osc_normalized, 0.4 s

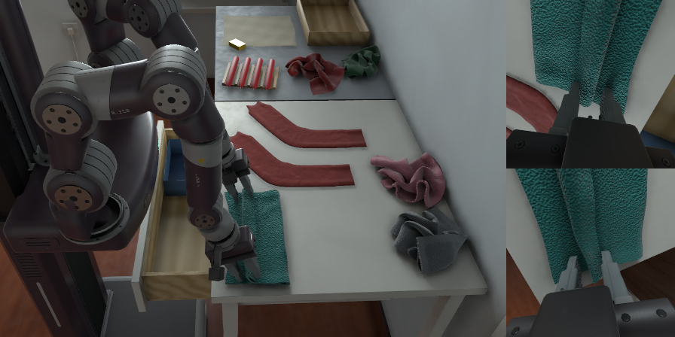R 353 -196 161, 36 -1 -93, 93 -1 36, 29. L 351 48 161, 36 1 -93, -93 -1 -36, 29. Base. Camera 316 -795 1015, 5 74 -67, 100 -5 2

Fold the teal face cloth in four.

[-0.019, 0.006, 0.005, 0.000, 0.165, 0.001, 0.20, -0.014, -0.005, 0.005, 0.001, 0.173, -0.006, 0.17, 0.000, 0.000, 0.000]
